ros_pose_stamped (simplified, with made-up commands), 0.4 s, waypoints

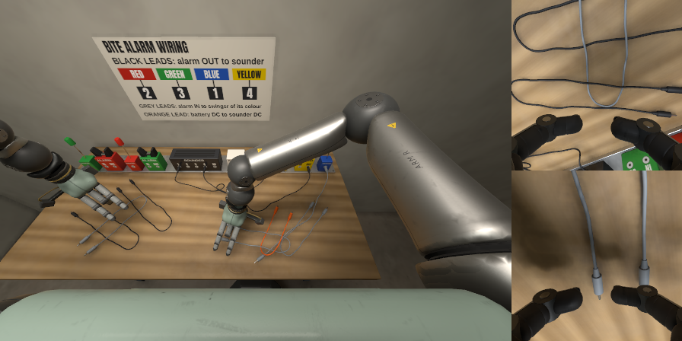R 369 85 35, 0 18 -98, -95 30 5, 24, tips 0 -22 129, 23 103 129, 0 20 130, -23 103 129. L 428 520 128, 8 -13 -99, 64 77 -5, 24, tips 0 22 129, 23 -101 131, 0 -20 131, -23 -102 130. Base. Head 0 52. Camera 130 3 660, 62 0 -79, 0 -100 0
right_pose: {position: {x: 0.3689, y: 0.0851, z: 0.0348}, orientation: {x: -0.587, y: 0.805, z: 0.073, w: 0.053}}
right_gripper: {position: 0.0243}
right_thumb: {thumb_x: 0.0000, thumb_y: -0.0218, thumb_z: 0.1285}
right_index: {index_x: 0.0230, index_y: 0.1025, index_z: 0.1291}
right_middle: {middle_x: 0.0000, middle_y: 0.0202, middle_z: 0.1304}
right_ring: {ring_x: -0.0230, ring_y: 0.1029, ring_z: 0.1287}
left_pose: {position: {x: 0.4285, y: 0.5198, z: 0.1277}, orientation: {x: 0.337, y: 0.938, z: -0.049, w: 0.059}}
left_gripper: {position: 0.0245}
left_thumb: {thumb_x: 0.0000, thumb_y: 0.0219, thumb_z: 0.1292}
left_index: {index_x: 0.0230, index_y: -0.1006, index_z: 0.1310}
left_middle: {middle_x: 0.0000, middle_y: -0.0203, middle_z: 0.1308}
left_ring: {ring_x: -0.0230, ring_y: -0.1016, ring_z: 0.1302}
base: {forward: 0.0000, left: 0.0000, turn_left: 0.000}
head: {pan: -0.002, tilt: 0.903}

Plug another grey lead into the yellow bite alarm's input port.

right_pose: {position: {x: 0.3669, y: 0.0851, z: 0.0250}, orientation: {x: -0.587, y: 0.804, z: 0.074, w: 0.058}}
right_gripper: {position: 0.0216}
right_thumb: {thumb_x: 0.0000, thumb_y: -0.0207, thumb_z: 0.1286}
right_index: {index_x: 0.0230, index_y: 0.1023, index_z: 0.1296}
right_middle: {middle_x: 0.0000, middle_y: 0.0187, middle_z: 0.1304}
right_ring: {ring_x: -0.0230, ring_y: 0.1030, ring_z: 0.1285}
left_pose: {position: {x: 0.4280, y: 0.5203, z: 0.1273}, orientation: {x: 0.337, y: 0.938, z: -0.049, w: 0.059}}
left_gripper: {position: 0.0243}
left_thumb: {thumb_x: 0.0000, thumb_y: 0.0218, thumb_z: 0.1293}
left_index: {index_x: 0.0230, index_y: -0.1037, index_z: 0.1279}
left_middle: {middle_x: 0.0000, middle_y: -0.0202, middle_z: 0.1309}
left_ring: {ring_x: -0.0230, ring_y: -0.1029, ring_z: 0.1293}
base: {forward: 0.0001, left: 0.0000, turn_left: 0.000}
head: {pan: -0.004, tilt: 0.904}
